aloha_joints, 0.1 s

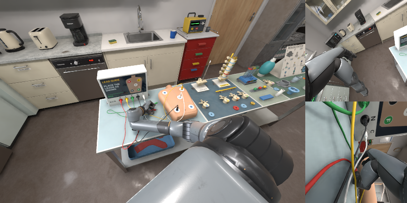R joints 20 28 -45 75 -23 -101 67, 525 -356 6, -30 -65 -70, 77 -60 22, 0, tips 16 34 107, 25 57 109, 6 44 66, -13 41 58. L joints 88 90 -39 108 95 -97 42, 520 295 598, 0 0 -100, -100 0 0, 96, tips 17 13 122, 29 -106 123, 6 -107 125, -18 -107 121. Torso joints 708. Base. Head -36 47. Camera 114 -46 662, 55 -40 -74, -59 -81 0
[1.533, 1.571, -0.688, 1.886, 1.654, -1.697, 0.734, 1.00, 0.017, 0.013, 0.122, 0.029, -0.106, 0.123, 0.006, -0.107, 0.125, -0.018, -0.107, 0.121, 0.349, 0.486, -0.793, 1.301, -0.404, -1.755, 1.175, 0.00, 0.016, 0.034, 0.107, 0.025, 0.057, 0.109, 0.006, 0.044, 0.066, -0.013, 0.041, 0.058, 0.708, 0.000, 0.000, 0.000, -0.625, 0.828]

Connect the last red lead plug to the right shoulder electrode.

[1.535, 1.567, -0.689, 1.884, 1.652, -1.699, 0.734, 1.00, 0.017, 0.013, 0.122, 0.029, -0.106, 0.123, 0.006, -0.107, 0.125, -0.018, -0.107, 0.121, 0.346, 0.487, -0.794, 1.299, -0.402, -1.753, 1.175, 0.00, 0.020, 0.047, 0.101, 0.024, 0.043, 0.101, 0.006, 0.044, 0.064, -0.013, 0.042, 0.057, 0.708, 0.000, 0.000, 0.000, -0.624, 0.828]
